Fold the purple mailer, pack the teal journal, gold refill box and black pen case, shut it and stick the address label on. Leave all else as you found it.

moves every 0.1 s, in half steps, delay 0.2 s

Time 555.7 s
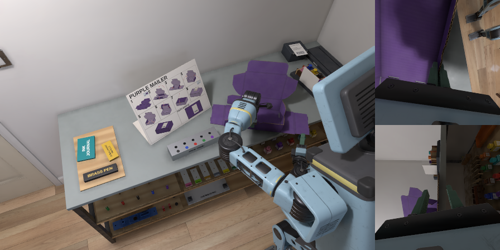C554 R638798443533495594524597497044e697797394 L572791457517598498484501401003e531730389

R507500537e508504491
R517496568498500501460e513506481
R514490552500500500460e509504481
R503482518500500500462e501502483
R496478501e495502485
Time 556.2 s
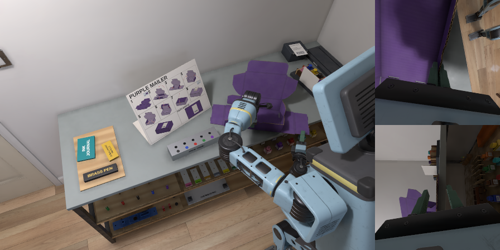C554 R640798450533496594524597496038e699797392 L572791457517598498484501401003e531730389

R496476499499500496500e495504483
R490466501496500474500e490504474
R484452503492500452500e487502485
R476446503491500442500
R470448505489498438500
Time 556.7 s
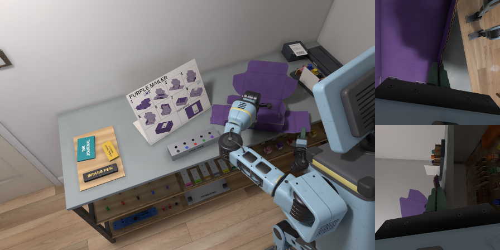C554 R640791453533494594531595495002e697798386 L572791458517598498484501401003e531730389

R464452505489498438500
R460456506489498438500
R454462508489498438500
R452468506489498438500
R450476507489498438500
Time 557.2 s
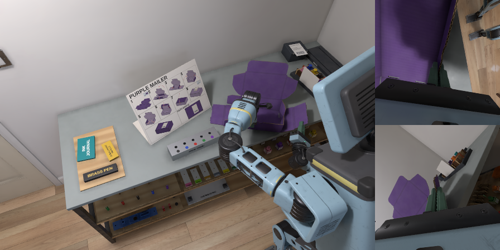C554 R633778454527486595577563487002e692797389 L572791458517598498484501401003e531730389

R448482508489500438500e472492519
R446488508489500438500e472490519
R446494508489498438500e473490515
R450500507489498438500e478492511
R464508505489500443500
